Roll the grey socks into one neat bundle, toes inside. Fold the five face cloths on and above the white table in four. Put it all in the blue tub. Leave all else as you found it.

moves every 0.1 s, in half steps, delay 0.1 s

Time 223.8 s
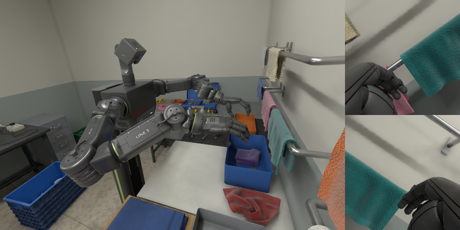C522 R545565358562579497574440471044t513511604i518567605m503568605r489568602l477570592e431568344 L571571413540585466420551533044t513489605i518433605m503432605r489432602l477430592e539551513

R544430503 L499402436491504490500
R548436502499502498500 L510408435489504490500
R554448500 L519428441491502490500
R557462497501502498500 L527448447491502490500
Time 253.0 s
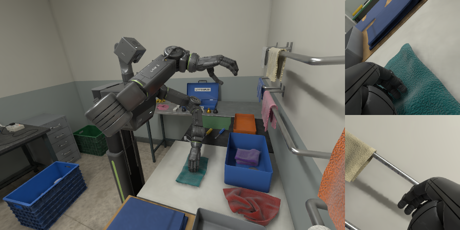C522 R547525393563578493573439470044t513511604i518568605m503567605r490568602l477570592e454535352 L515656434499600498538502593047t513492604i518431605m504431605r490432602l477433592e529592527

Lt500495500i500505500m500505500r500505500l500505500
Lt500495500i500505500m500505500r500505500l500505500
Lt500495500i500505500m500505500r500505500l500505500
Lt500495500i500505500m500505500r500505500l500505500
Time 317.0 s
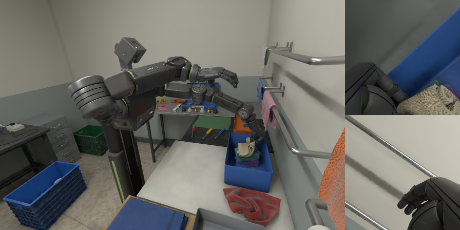C522 R548535393560580494575442469044t513511605i518568606m503567605r489568602l477570592e445522354 L606632444483598507409482538005t511476605i517459605m504459606r489460603l477460591e536564496

L502520501491500482500
L498514501
hold
hold
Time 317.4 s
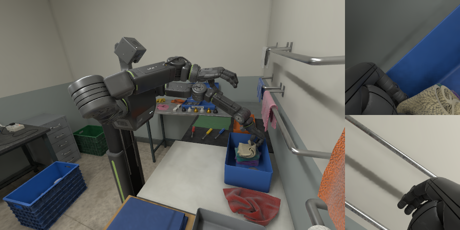C522 R548535393560580494575442469044t513511605i518568606m503567605r489568602l477570592e445522354 L608636443494600503408494538005t511476605i517459605m504458606r489460603l477460591e537563499

L497500503499500498500
L497498503
hold
hold
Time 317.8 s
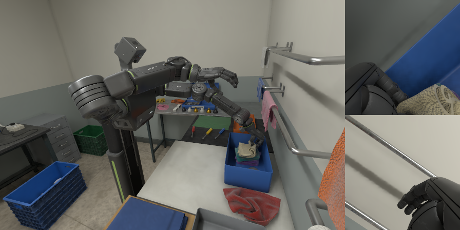C522 R548535393560580494575442469044t513511605i518568606m503567605r489568602l477570592e445522354 L608637443495600502408495538005t511476605i517459605m504458606r489460603l477460591e537563499

hold
hold
L495498503
hold
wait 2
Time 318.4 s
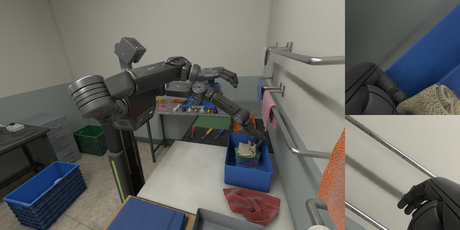C522 R548535393560580494575442469044t513511605i518568606m503567605r489568602l477570592e445522354 L608637443495600502408495538005t511476605i517459605m504458606r489460603l477460591e537563499

hold
L495498503499500496500t503479493i500509496m500505497r499500500l499498501
L493498504498500492500t502490497i501497500m499495499r499492500l497491502
L491498505495500491500t502503499i500484501m499484499r499483501l499480501e507498517
L491496505495500491500t501508500i500481501m499481499r501480499l501478500e505498519
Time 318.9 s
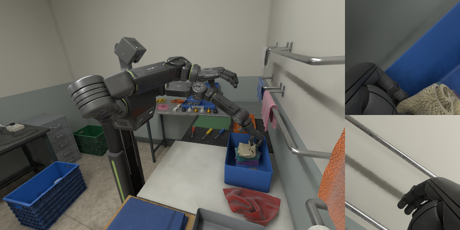C522 R548535393560580494575442469044t513511605i518568606m503567605r489568602l477570592e445522354 L608637444497600501408497538008t511476605i518456606m504454606r488455603l475455593e537562500

L491498505495500491500t501510500i499480499m500484499r501484499l502485499e503500520
L493498504495500491500i499490498e501498518
L492498502495500489500t500503500i500497499m500497500r501497500l501498499e503504518
L494498502495500489500t500501500i500501500e502506516
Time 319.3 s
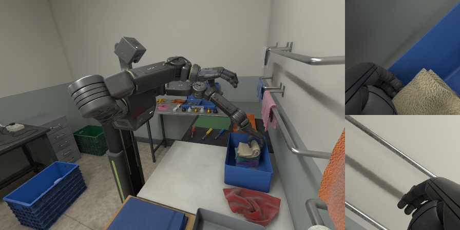C522 R548535393560580494575442469044t513511605i518568606m503567605r489568602l477570592e445522354 L607637444503600499408503538036t513484604i517436605m503436605r489437602l477436592e538561504

L494496502495500491500t500499500m500501500
L494494502495500491500
L497490503495500491500e502504514
L497486503495500491500e503510518
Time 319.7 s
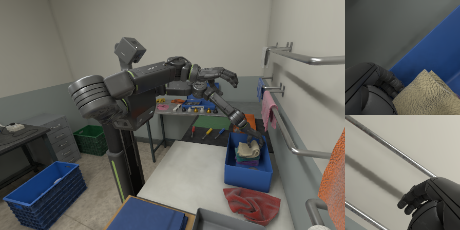C522 R548535393560580494575442469044t513511605i518568606m503567605r489568602l477570592e445522354 L607636444508600497408509538034t513484605i518437605m503437605r490437602l477436592e539561507

L499482502495500491500
L499480502495500491500
L498484501
L498490501498500494500
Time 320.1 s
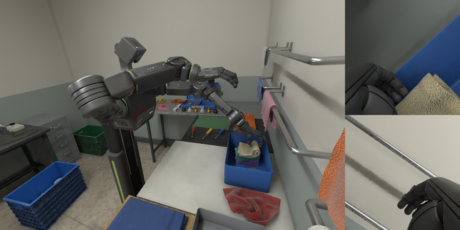C522 R548535393560580494575442469044t513511605i518568606m503567605r489568602l477570592e445522354 L607634444513599494408514538034t513484604i518437605m503437605r490437602l477436592e539561510

hold
hold
hold
hold
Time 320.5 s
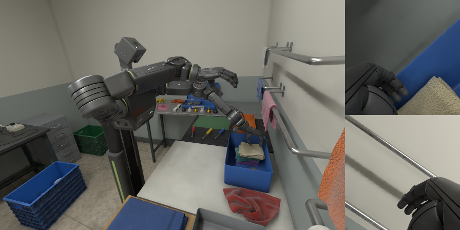C522 R548535393560580494575442469044t513511605i518568606m503567605r489568602l477570592e445522354 L607633444515599494409516538034t513484604i518437605m503437605r490437602l477436592e539561511

hold
hold
hold
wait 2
R499498502 L489488505499500498500t500504500i500496500m500496500r500496500l500496500
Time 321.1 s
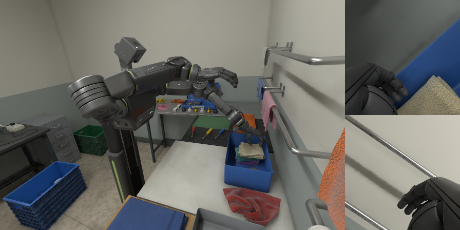C522 R548535393560580494575442469044t513511605i518568606m503567605r489568602l477570592e445522354 L607633444515599494409516538034t513484604i518437605m503437605r490437602l477436592e539561511

R501500504 L482476511498500494500t500505500i500495500r500495500l500495500
R504500507 L472458518495500491500i500496500m500496500
R508500512 L464444522492500488500
R513502517 L458428528491500484500e499466575
